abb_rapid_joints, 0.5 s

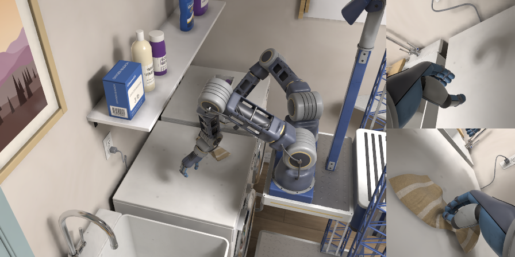R joints 65 84 43 106 -32 10 -78, 615 -230 13, 3 5 -100, 54 84 6, 1, tips 14 38 101, 18 48 104, 4 56 104, -10 52 102. L joints 7 54 28 125 63 -47 -17, 640 61 122, -1 -13 -99, -77 -64 9, 40, tips 12 -13 104, 17 -66 105, 4 -65 105, -11 -66 102. Torso joints 734. Camera 259 1223 1377, 23 -73 -64, -96 -29 -1
T_ROB_R: MoveAbsJ [65.0,84.5,43.0,105.7,-31.7,10.3,-78.4], vmax, fine, tool0;
T_ROB_R: g_MoveTo 1.3;
T_ROB_R: Set_thumb [14.0,38.0,100.9];
T_ROB_R: Set_index [17.7,48.3,103.5];
T_ROB_R: Set_middle [3.7,55.6,104.2];
T_ROB_R: Set_ring [-10.3,51.8,102.3];
T_ROB_L: MoveAbsJ [6.8,53.8,27.5,124.7,62.6,-46.9,-17.5], vmax, fine, tool0;
T_ROB_L: g_MoveTo 39.9;
T_ROB_L: Set_thumb [12.5,-13.0,104.0];
T_ROB_L: Set_index [17.5,-65.6,105.0];
T_ROB_L: Set_middle [3.7,-65.4,105.0];
T_ROB_L: Set_ring [-10.7,-65.8,102.1];
Set_torso [733.6];

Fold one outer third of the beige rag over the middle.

T_ROB_R: MoveAbsJ [64.8,84.6,42.7,105.5,-31.8,10.2,-78.3], vmax, fine, tool0;
T_ROB_R: g_MoveTo 0.0;
T_ROB_R: Set_thumb [15.2,49.1,96.0];
T_ROB_R: Set_index [17.5,40.3,101.5];
T_ROB_R: Set_middle [3.6,49.3,103.0];
T_ROB_R: Set_ring [-10.3,49.6,102.4];
T_ROB_L: MoveAbsJ [6.8,53.7,27.6,124.7,62.6,-46.9,-17.5], vmax, fine, tool0;
T_ROB_L: Set_thumb [12.6,-12.7,104.0];
T_ROB_L: Set_index [17.4,-65.9,105.0];
T_ROB_L: Set_middle [3.7,-65.5,105.0];
T_ROB_L: Set_ring [-10.7,-66.0,102.2];
